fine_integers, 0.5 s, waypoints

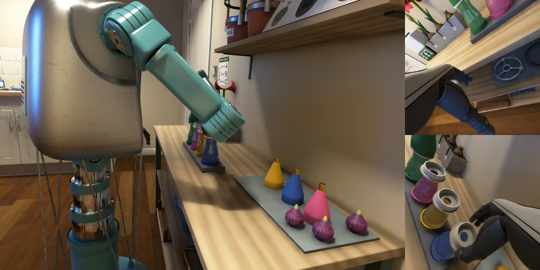R 446 -118 163, 0 0 -100, 100 8 0, 66, tips 16 6 125, 21 87 126, 4 87 125. L 311 302 17, 0 0 -100, -100 0 0, 96, tips 15 12 123, 21 -106 124, 4 -106 125. Base. Camera -186 -795 368, 63 74 -24, 77 -64 5
44581,-11796,16288,-21347,-23029,-29,6635,1553,583,12476,2148,8706,12559,360,8730,12532,31126,30222,1730,-22213,22212,6,9600,1517,1195,12311,2121,-10563,12425,411,-10617,12530,0,0,0

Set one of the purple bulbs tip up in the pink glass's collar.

43083,-19559,18001,-22772,-21662,-90,6283,1556,822,12475,2148,8420,12558,360,8397,12531,31125,30222,1730,-22213,22212,5,9600,1517,1194,12311,2121,-10562,12426,411,-10615,12531,3,2,0
